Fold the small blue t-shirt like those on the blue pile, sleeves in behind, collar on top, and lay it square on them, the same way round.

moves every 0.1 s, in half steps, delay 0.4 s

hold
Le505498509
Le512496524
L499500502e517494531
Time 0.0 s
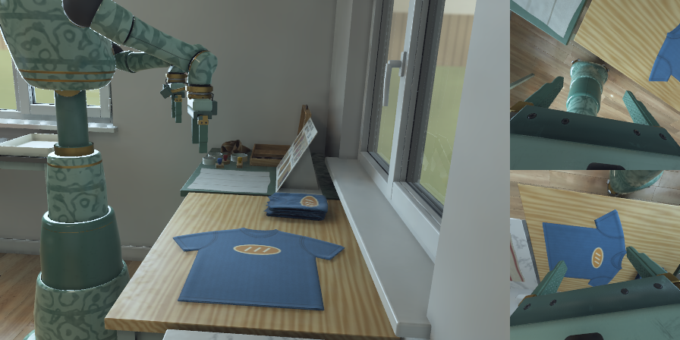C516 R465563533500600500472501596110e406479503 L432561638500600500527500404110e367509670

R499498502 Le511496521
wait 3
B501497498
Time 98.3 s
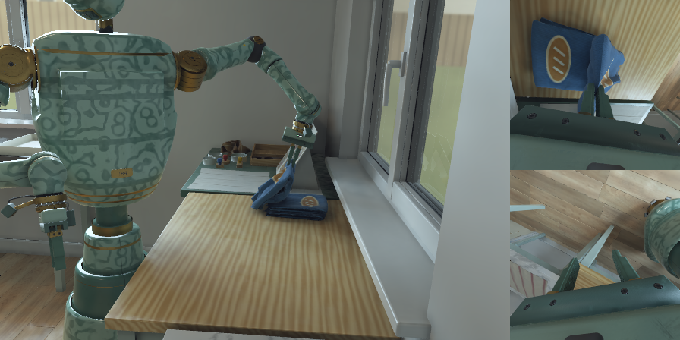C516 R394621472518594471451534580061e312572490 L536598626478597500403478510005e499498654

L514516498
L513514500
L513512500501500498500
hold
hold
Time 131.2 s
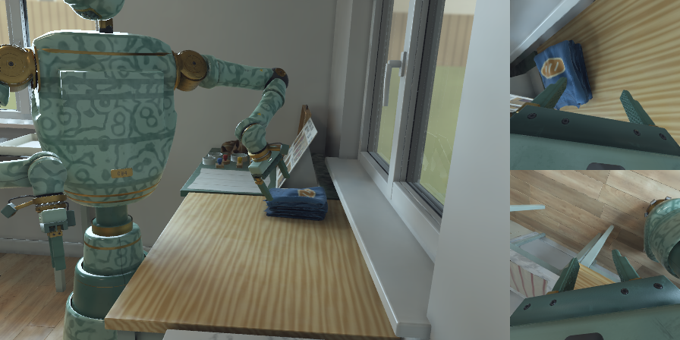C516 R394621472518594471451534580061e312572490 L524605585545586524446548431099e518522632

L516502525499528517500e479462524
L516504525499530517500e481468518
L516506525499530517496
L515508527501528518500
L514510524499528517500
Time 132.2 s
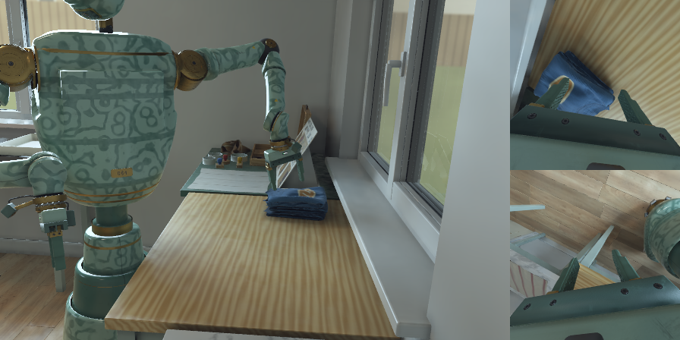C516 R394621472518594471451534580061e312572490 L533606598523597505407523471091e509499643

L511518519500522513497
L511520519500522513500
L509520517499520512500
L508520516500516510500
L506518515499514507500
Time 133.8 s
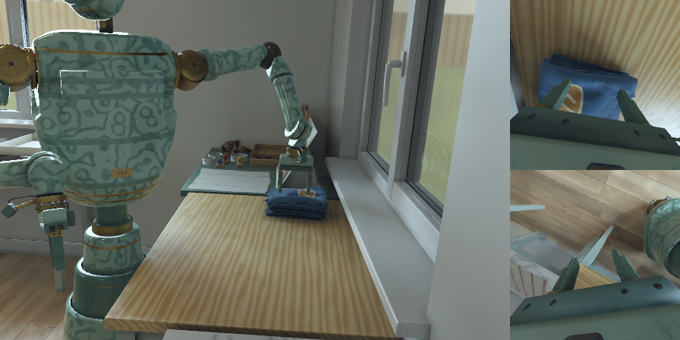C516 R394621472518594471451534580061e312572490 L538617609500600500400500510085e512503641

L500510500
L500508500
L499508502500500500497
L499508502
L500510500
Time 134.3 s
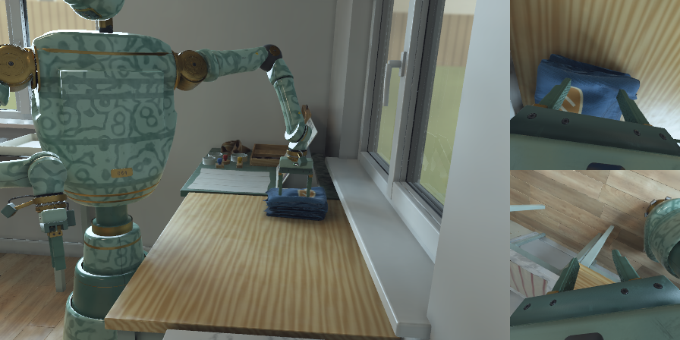C516 R394621472518594471451534580061e312572490 L538620609500600500401500510085e512505640

L500510500
L500508500
L500508500
L500508500
L499510502500500500503
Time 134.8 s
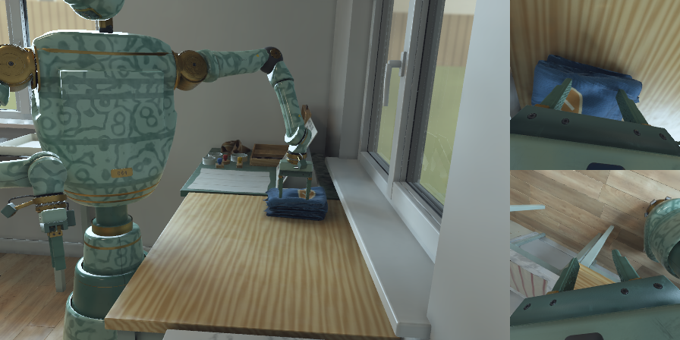C516 R394621472518594471451534580061e312572490 L538622609500600500401500510082e513506640

L499510502500500500503
L500510500500500500497
L500508500
L500510500
L500510500
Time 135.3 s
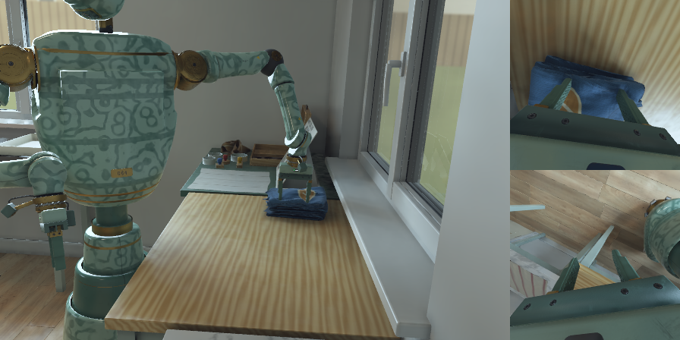C516 R394621472518594471451534580061e312572490 L538624609500600500401500510085e514508639

L499512502
L500500500
hold
L500502500500500500503
hold
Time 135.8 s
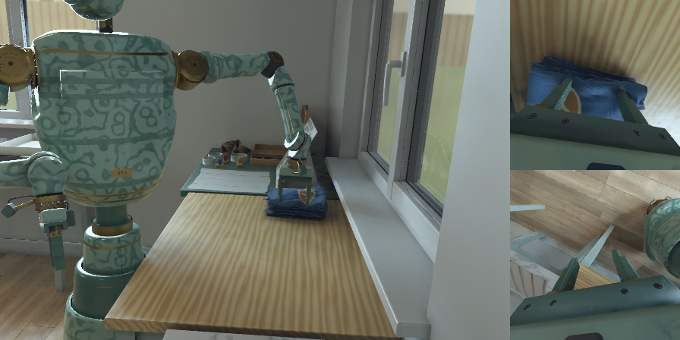C516 R394621472518594471451534580061e312572490 L539626609500600500401500510082e514510639

hold
hold
L500490500500500500497
L498478499
L498468499
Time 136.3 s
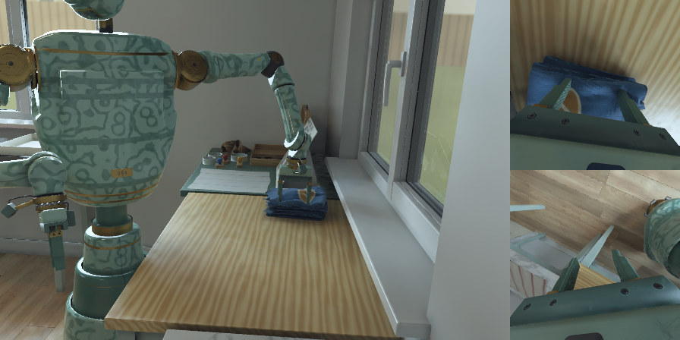C516 R394621472518594471451534580061e312572490 L539626609500600500401500510085e514510639

L500462500
L500458500
L500456500500500500528
L500452503
L502450507
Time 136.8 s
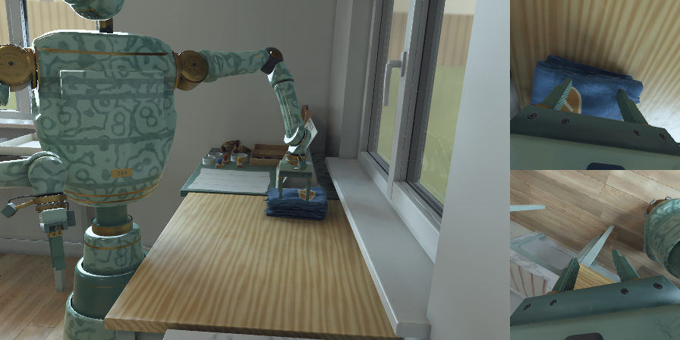C516 R394621472518594471451534580061e312572490 L538622609500600500401500510082e513507640

L502448514
L502448517
L503446522
L503446525
L504448528
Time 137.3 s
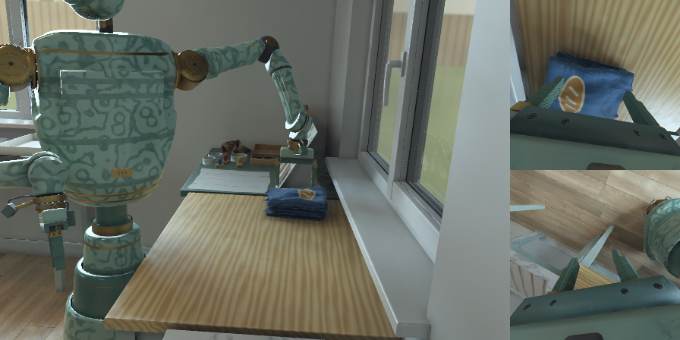C516 R394621472518594471451534580061e312572490 L539609610500600500401500510110e509497642

L505450529
L502454530
L502456530
L501458531
L503460535
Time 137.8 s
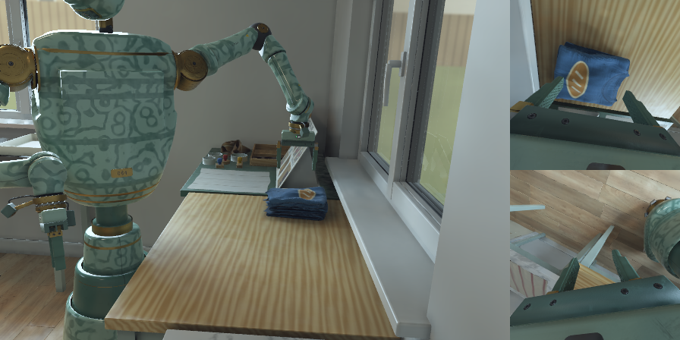C516 R394621472518594471451534580061e312572490 L539597615500600500401500510110e502487645

L503464535
L503468535
L501472534
L503476532
L501478528
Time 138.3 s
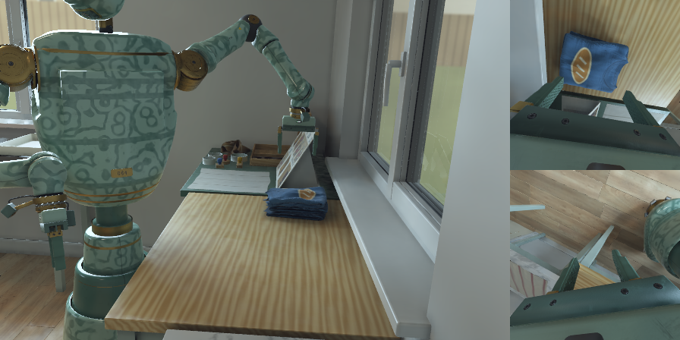C516 R394621472518594471451534580061e312572490 L540585624500600500401500510110e494480649

L502482524
L501490516
hold
hold
hold
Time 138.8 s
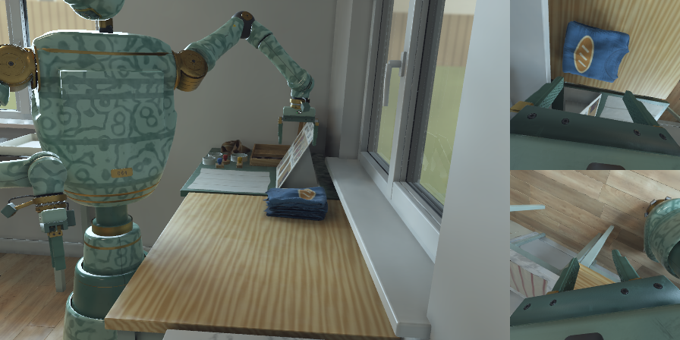C516 R394621472518594471451534580061e312572490 L541578633500600500401500510110e488477652

hold
hold
hold
hold
hold
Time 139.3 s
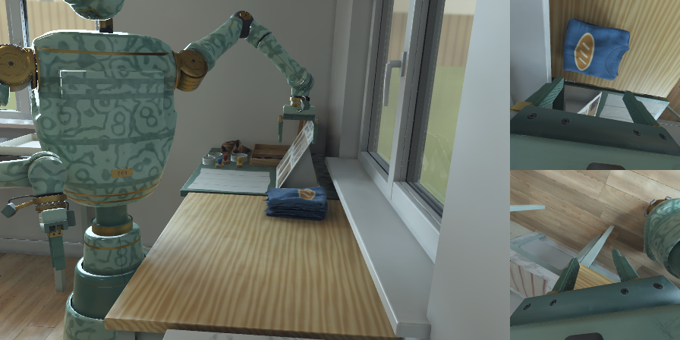C516 R394621472518594471451534580061e312572490 L541577634500600500401500510110e487477653

hold
hold
hold
hold
hold
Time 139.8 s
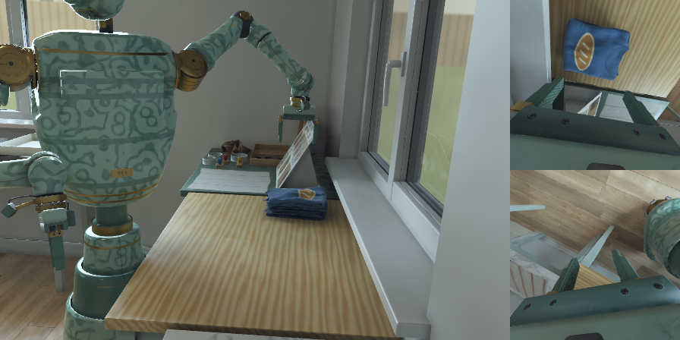C516 R394621472518594471451534580061e312572490 L541577634500600500401500510110e487477653

done
